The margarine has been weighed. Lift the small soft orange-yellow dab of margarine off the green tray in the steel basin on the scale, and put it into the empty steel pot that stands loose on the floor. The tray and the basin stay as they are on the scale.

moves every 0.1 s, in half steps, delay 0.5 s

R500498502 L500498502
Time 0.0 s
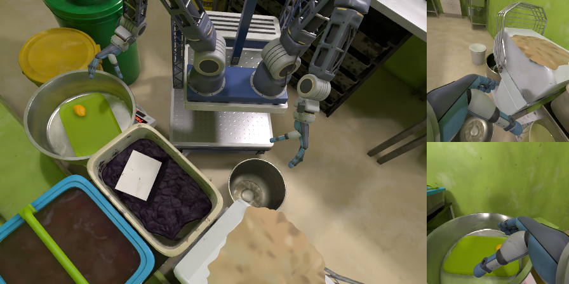C564 R431708408505564424402487483081t513490603i518589604m503590605r489590602e479610432 L582686331430558459434468568081t513510603i518411604m503411605r489410602e615600429

hold
Ri501500500r500491501
Rm501500500r500464495
Ri502500500m502500500r502447473
Rr502457456
Rr502481464
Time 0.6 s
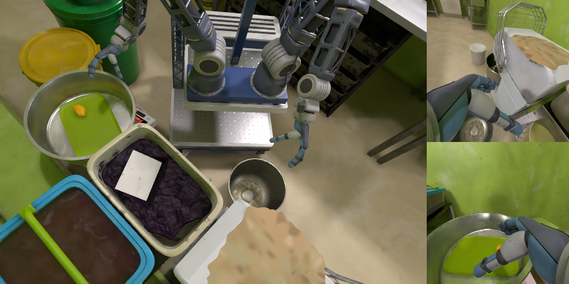C564 R431708408505564424402487483081t513490603i518589604m503590605r489590602e480610432 L582686331430558459434468568081t513510603i518411604m503411605r489410602e615600429

Rr501496482
Rr500499494
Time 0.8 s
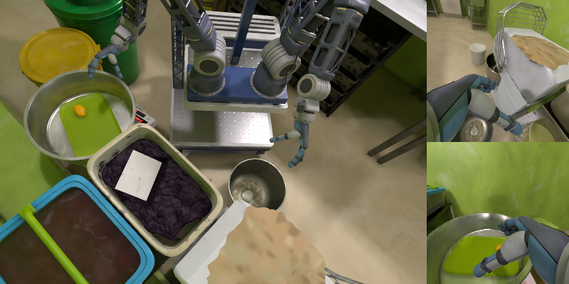C564 R431708408505565424402487483081t513490603i518589604m503590605r489584603e480610432 L582686331430558459434468568081t513510603i518411604m503411605r489410602e615600429

Rt500501500i500499500m500499500r500501495
R490502498498504502500t500504501i500496501m500498500r500501496
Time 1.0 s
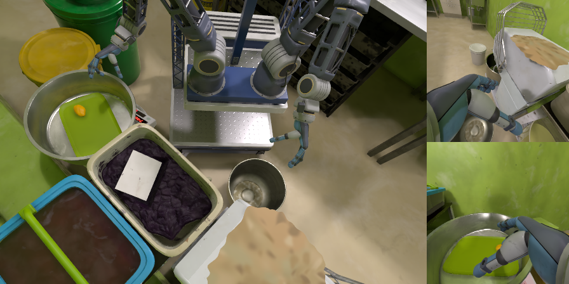C564 R431708408505565424402487483081t513490603i519589604m505590605r490543587e480610432 L582686331430558459434468568081t513510603i518411604m503411605r489410602e615600429

R474504493494512504500t500515503i500490502m500491500r500500497
R458506488492520506500t500503501i500498501m500496500r500500499
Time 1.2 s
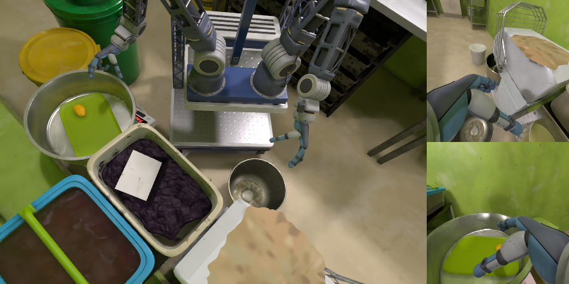C564 R431708408505565424402487483081t513490603i520589604m505590605r491533561e480610432 L582686331430558459434468568081t513510603i518411604m503411605r489410602e615600429

R449506484490526506500t500499500i500501500
R445508482490532506500r500500501
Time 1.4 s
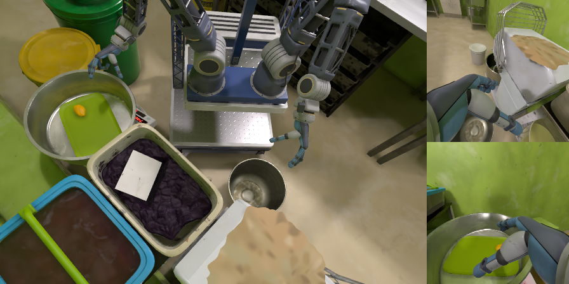C564 R431708408505565424402487483081t513489603i520589604m505590605r492533558e480610432 L582686331430558459434468568081t513510603i518411604m503411605r489410602e615600429

R445508484488536506500m500501500
R447508486490536506500
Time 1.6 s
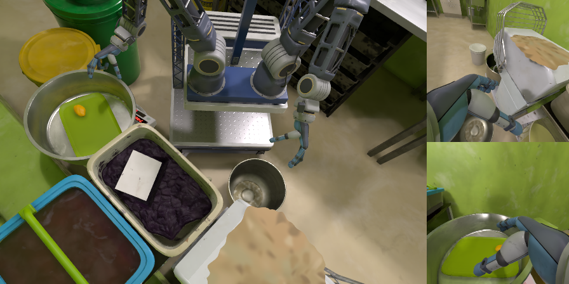C564 R429709408502564423402486485081t513492604i520586605m505588605r492534556e479610432 L582686331430558459434468568081t513510603i518411604m503411605r489410602e615600429

R453508486490538504500
R459508486490538502500
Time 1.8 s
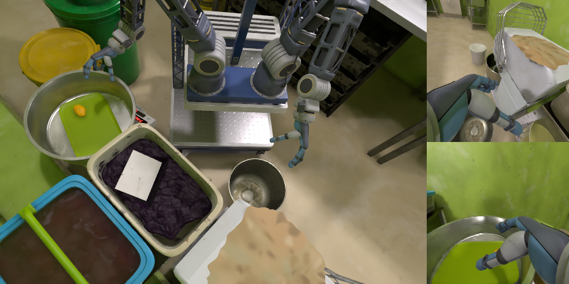C564 R424709406495561421402484494074t513497605i520584606m505584605r492533555e476612431 L582686331430558459434468568081t513510603i518411604m503411605r489410602e615600429

R465510487492538500500
R470508489492540500500
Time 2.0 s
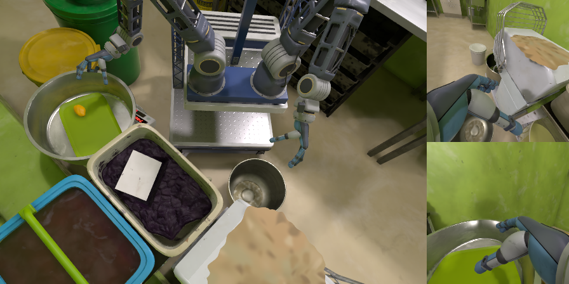C564 R418710404484558420402482507078t513494605i520585606m505585605r492534555e473614429 L582686331430558459434468568081t513510603i518411604m503411605r489410602e615600429

R474508491492540500500
R478510491494538498500
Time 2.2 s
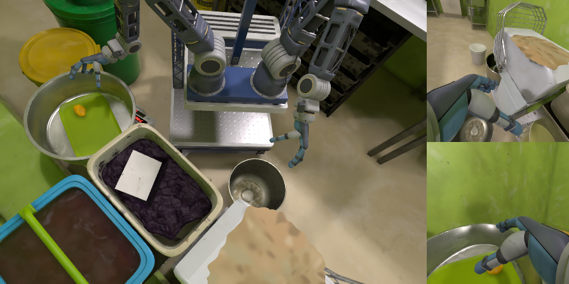C564 R412711403472554421404480520079t513494605i520585605m505585605r492533556e471616426 L582686331430558459434468568081t513510603i518411604m503411605r489410602e615600429

R482510493494538496500
R486510493494540494500
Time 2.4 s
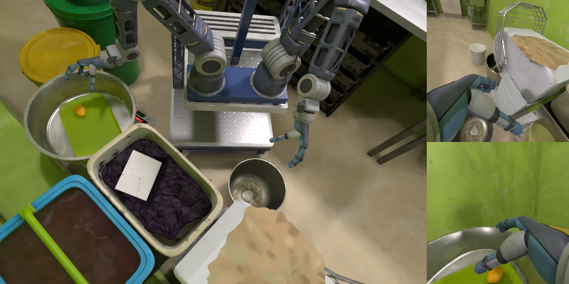C564 R407712401461551423408481534079t513494605i520585605m505585605r492533556e469617423 L582686331430558459434468568081t513510603i518411604m503411605r489410602e615600429

R490512494496540494500
R494512492496538494500
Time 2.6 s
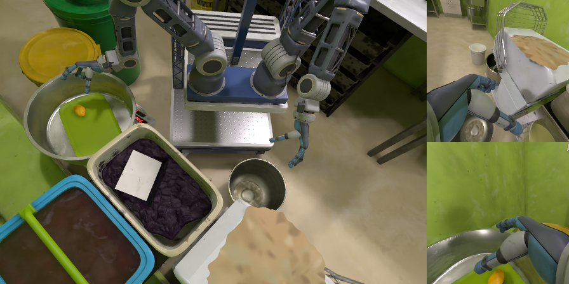C564 R404713400451549428414483548079t513494605i520585605m505585605r492533556e468618419 L582686331430558459434468568081t513510603i518411604m503411605r489410602e615600429

R496514494498538492500
R498516494498540492500
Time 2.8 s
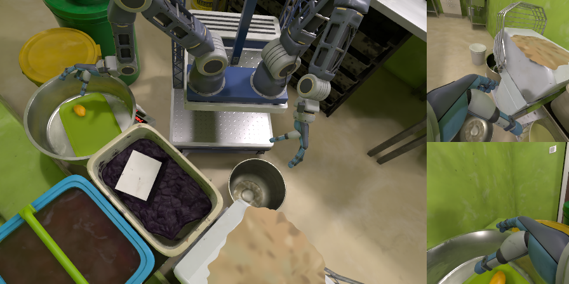C564 R401714399442549435421485559079t513494605i520585605m505585605r492533556e467619415 L582686331430558459434468568081t513510603i518411604m503411605r489410602e615600429

R502518494498540492500
R506520494498538490500
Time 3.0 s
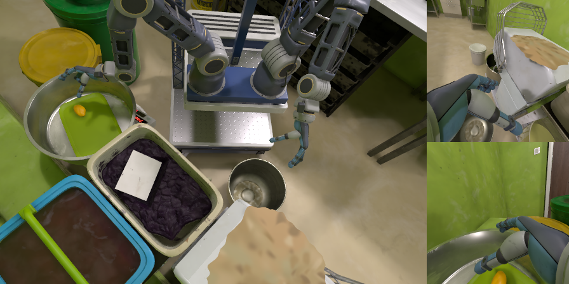C564 R399715399434549443430488570079t513494605i520585605m505585605r492533556e468620410 L582686331430558459434468568081t513510603i518411604m503411605r489410602e615600429

R508522494498538488500
R510524494500536488500
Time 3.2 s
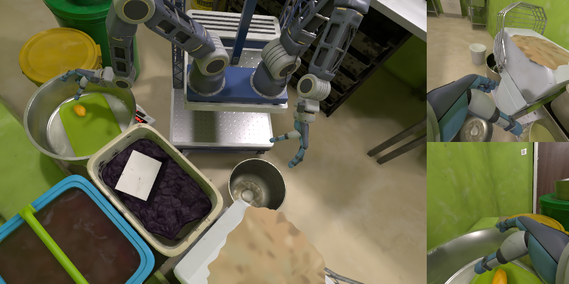C564 R399717398428550452440490580079t513494605i520585605m505585605r492533556e468620406 L582686331430558459434468568081t513510603i518411604m503411605r489410602e615600429

R512528494502536488500
R512528494502534490500
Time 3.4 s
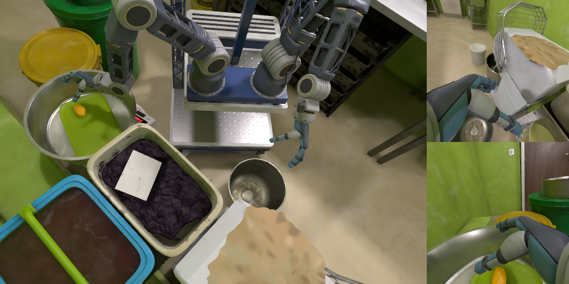C564 R399719398423552462452493587079t513494605i520585605m505585605r492533556e469621401 L582686331430558459434468568081t513510603i518411604m503411605r489410602e615600429

R514528493502530490500e487524481
R514526495502526490500
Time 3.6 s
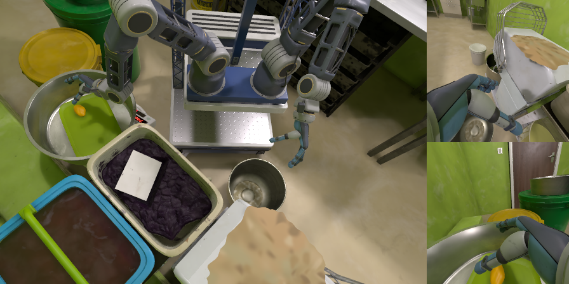C564 R399721397421555473464495593079t513494605i520585605m505585605r492533556e470623397 L582686331430558459434468568081t513510603i518411604m503411605r489410602e615600429

R512526496502522490500
R510522494502518492500
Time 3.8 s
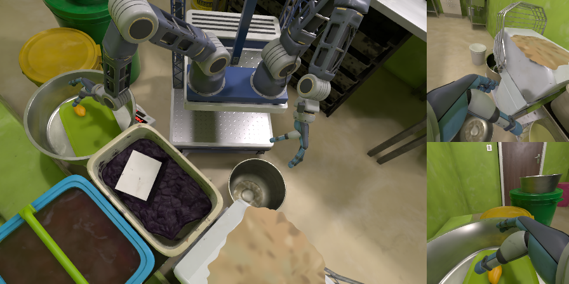C564 R400724397420557481473496596079t513494605i520585605m505585605r492533556e470624393 L582686331430558459434468568081t513510603i518411604m503411605r489410602e615600429

R510520496502514494500
R506514498500510496500
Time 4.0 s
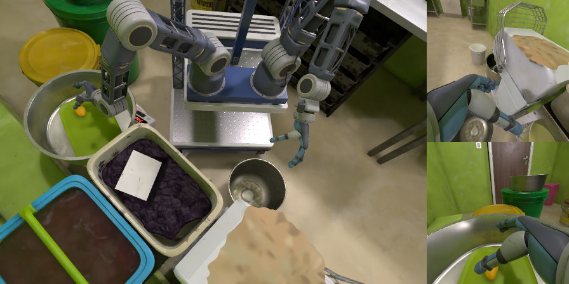C564 R402728396421561494488496599079t513494605i520585605m505585605r492533556e469627389 L582686331430558459434468568081t513510603i518411604m503411605r489410602e615600429

hold
hold
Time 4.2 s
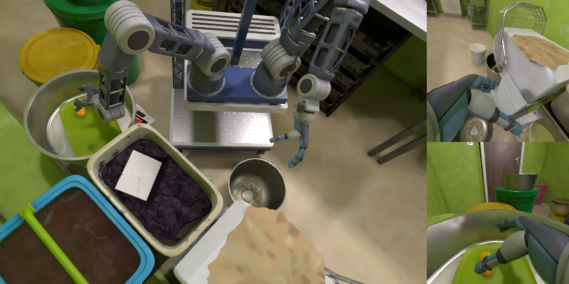C564 R403730396423563500495495600079t513494605i520585605m505585605r492533556e468630388 L582686331430558459434468568081t513510603i518411604m503411605r489410602e615601429

hold
hold
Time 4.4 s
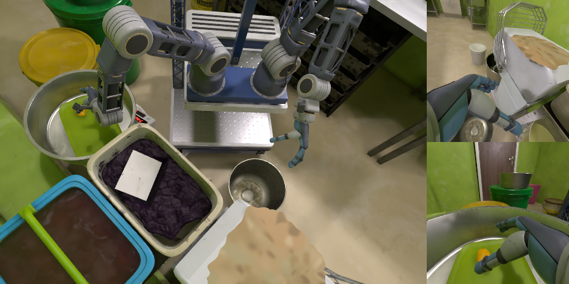C564 R404733395425566507503494600079t513494605i520585605m505585605r492533556e466632386 L582686331430558459434468568081t513510603i518411604m503411605r489410602e615600429

hold
R502496502
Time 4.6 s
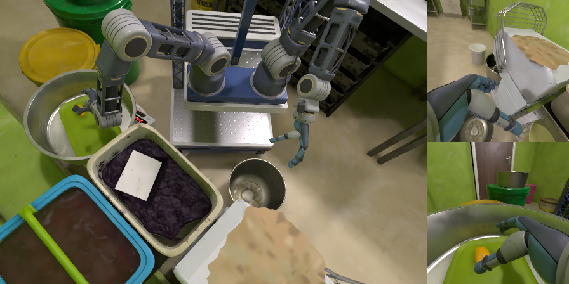C564 R405735395426567509506494600079t513494605i520585605m505585605r492533556e465634385 L582686331430558459434468568081t513510603i518411604m503411605r489410602e615601429

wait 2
R498500502
R492514504
R484530505
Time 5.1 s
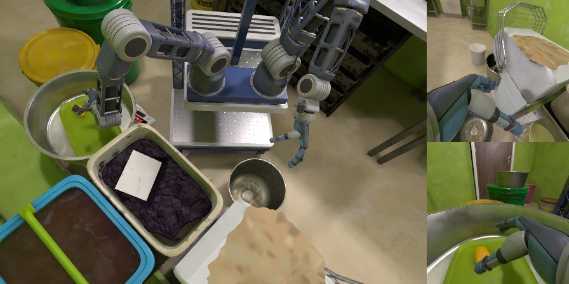C564 R405735395426567509506494600079t513494605i520585605m505585605r492533556e465634386 L582686331430558459434468568081t513510603i518411604m503411605r489410602e615600429

R476544505502502502500
R472548505t500503500i500497500m500497500
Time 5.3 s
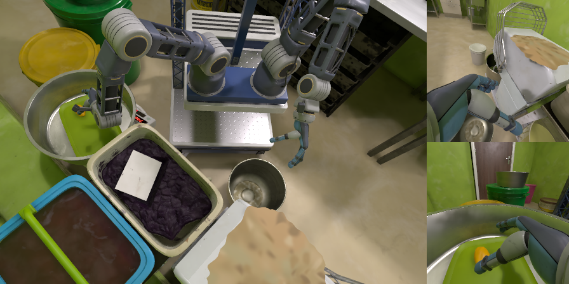C564 R405735395426567509506494600079t513494605i520585605m505585605r492533556e465633386 L582686331430558459434468568081t513510603i518411604m503411605r489410602e615600429

R476546503500500502500t500507502i500497501r500500499
R478540503t500504500i500496500m500496500r500501500
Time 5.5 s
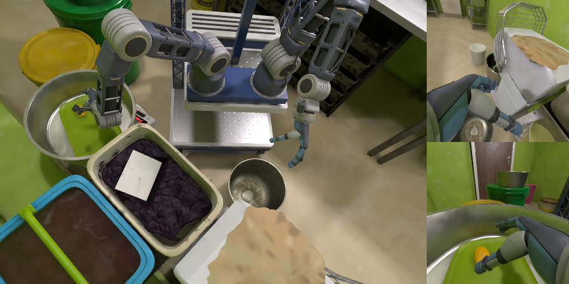C564 R405735395426567509506494600079t513494605i520585605m505585605r492533556e465633386 L582686331430558459434468568081t513510603i518411604m503411605r489410602e615600429

R482532503t500502500i500499500m500498500
R486524503t500512501i500494501m500494500r500500498
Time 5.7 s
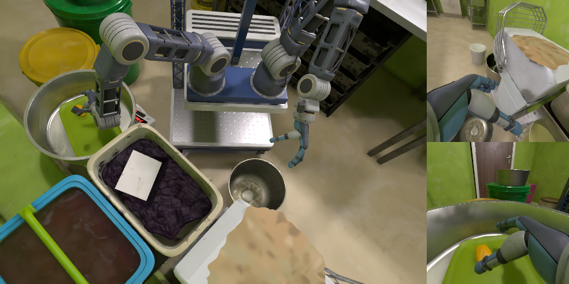C564 R402739396426567509507494600079t513494605i520585605m505585605r492533556e463636385 L582686331430558459434468568081t513510603i518411604m503411605r489410602e615601429

R492516504t500501500i500501500m500498500r500499500
R494510504t500510501i500495501m500493500r500500499
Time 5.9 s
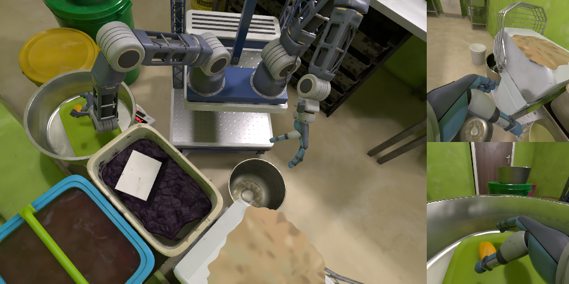C564 R399744396426566510507493599075t513496605i520583606m505583605r492533556e460642383 L582686331430558459434468568081t513510603i518411604m503411605r489410602e615601429

R496504502t500495499i500500499m500501500r500500501
Rt500501500m500498500
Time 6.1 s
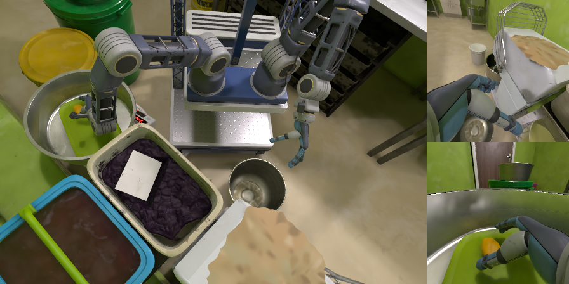C564 R397749396426566510507493600069t513499605i520581606m505581605r492534555e458646382 L582686331430558459434468568081t513510603i518411604m503411605r489410602e615600429

Rt500494499m500503500
Rt500501500m500499500
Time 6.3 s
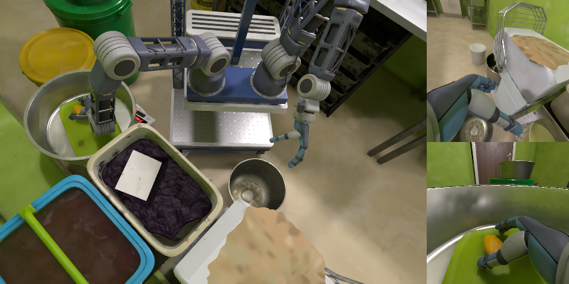C564 R396751396426566510507493600066t513501605i520580606m505580605r492534555e457649382 L582686331430558459434468568081t513510603i518411604m503411605r489410602e615601429

Rt500494499i500503500m500505500
R500502502m500504500
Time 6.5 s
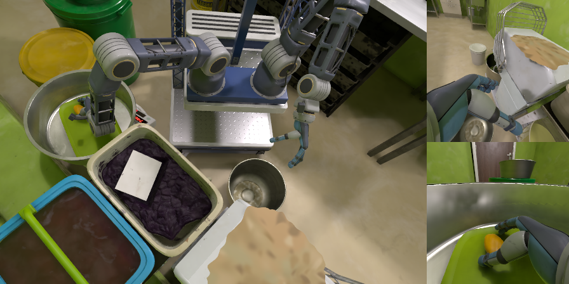C564 R395752396426566510507493600058t513506606i520578607m505576605r492534555e456650381 L582686331430558459434468568081t513510603i518411604m503411605r489410602e615601429

R500504502
hold
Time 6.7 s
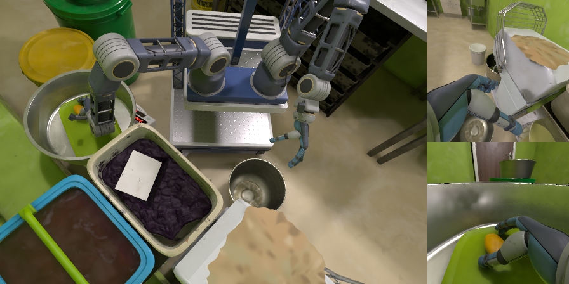C564 R395752396426566510507493600062t513503606i520578606m505577605r492534555e456651381 L582686331430558459434468568081t513510603i518411604m503411605r489410602e615600429

R502500500
hold
hold
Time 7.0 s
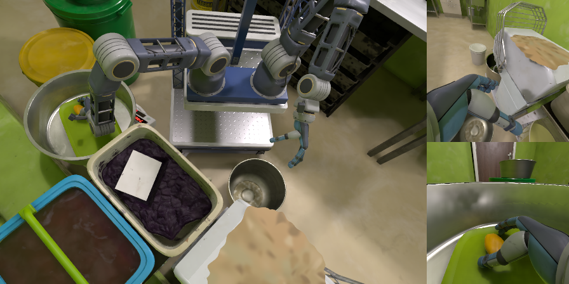C564 R395752396426566510507493600064t513502605i520579606m505578605r492534555e456651381 L582686331430558459434468568081t513510603i518411604m503411605r489410602e615600429

R500496502
R500494502t499503500i500496500m500497500
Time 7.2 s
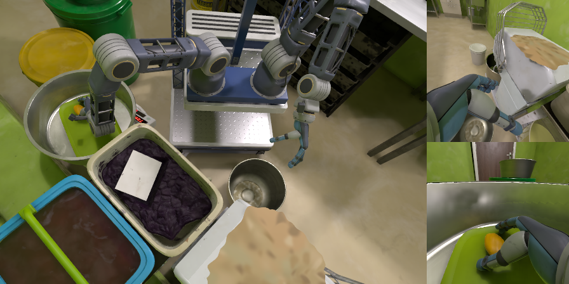C564 R395753397426566510507493600070t513498605i520581606m505581605r492534555e456651381 L582686331430558459434468568081t513510603i518411604m503411605r489410602e615601429

R500494502
Rt500501500i500501500m500499500
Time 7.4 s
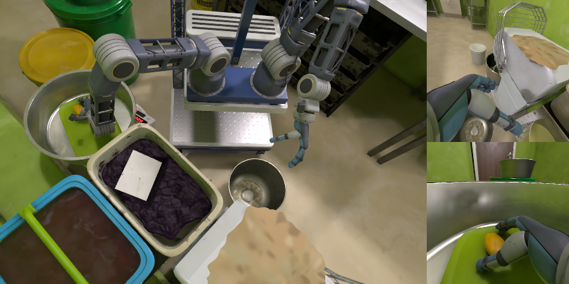C564 R395753396425566510507493600071t513498605i520581606m505581605r492534555e456651381 L582686331430558459434468568081t513510603i518411604m503411605r489410602e615600429

Rt500505500i500499500m500497500r500500499
Rt500501500i500500499m500499500r500501500
